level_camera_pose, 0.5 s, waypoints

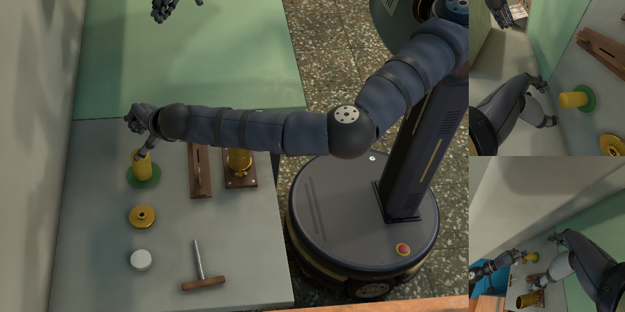R -127 804 1088, 3 29 -96, -92 38 8, 96, tips 15 -12 123, 21 106 124, 4 106 125, -13 107 122, -28 104 102. L -201 934 779, -55 83 -6, 10 0 -99, 62, tips 15 -8 125, 24 -85 126, 6 -85 125, -10 -40 66, -21 -39 60. Camera 1057, 1 78 62, 100 -1 0
R468701522503529404408538508096t500500500i500500500m500500500r500500500l500500500 L450733445445583494510500401062t500500500i500500500m500500500r500500500l500500500

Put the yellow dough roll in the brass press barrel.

L450742444444583494510500401046t500489499i500509500m500509499r500500498l500500498
